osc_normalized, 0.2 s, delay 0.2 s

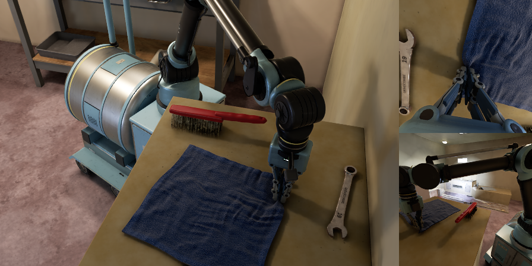R 939 -391 912, 0 0 -100, -96 -27 0, 5. Camera 1170 -993 1640, -47 58 -66, 78 63 0

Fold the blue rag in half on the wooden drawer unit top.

[-0.055, -0.013, 0.147, 0.000, -0.001, 0.014, 1.00]
